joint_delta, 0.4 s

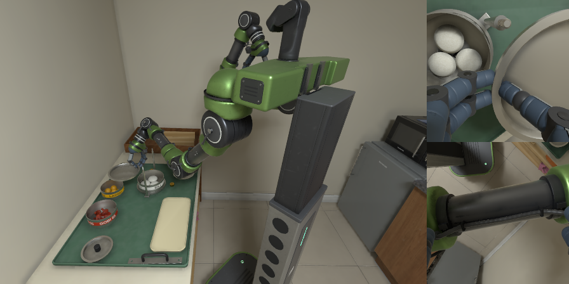R joints -5 80 126 -4 115 2, 276 -197 1513, 0 0 -100, 100 0 0, 126, tips 0 -75 146, 12 74 147, -12 74 147. L joints -5 35 73 -51 -105 -102, 668 276 1018, 0 15 -99, 3 99 15, 2, tips 0 9 144, 12 -10 146, -12 -10 146. Torso joints 699. Base. Camera -289 667 1697, 61 -63 -48, -71 -70 3

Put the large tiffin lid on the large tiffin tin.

R500500501500499500500 L417574259522556680498t500476486i500521490m500520491 B500500500
